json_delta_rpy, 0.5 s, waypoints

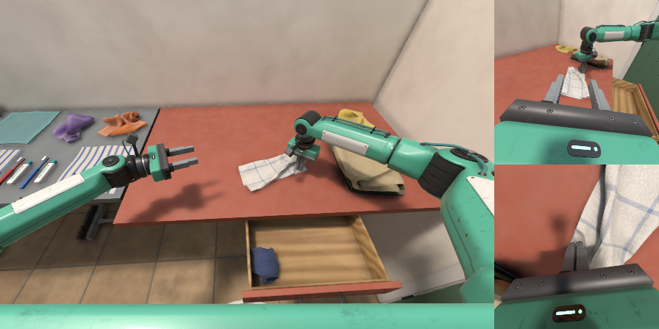R 661 -215 836, -5 -6 -100, 58 81 -8, 2. L 568 172 1002, 38 -92 -8, -92 -39 0, 46. Base. Head 0 48. Camera 134 1 1444, 67 0 -75, 0 -100 0

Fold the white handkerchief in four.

{"right": {"position": {"x": 1.5, "y": 4.2, "z": 14.3}, "rotation": {"roll": 0.0, "pitch": -1.3, "yaw": -0.2}, "grip": 0.03}, "left": {"position": {"x": 0.0, "y": -0.1, "z": 0.0}}, "head": {"pan": -0.1, "tilt": 0.0}}
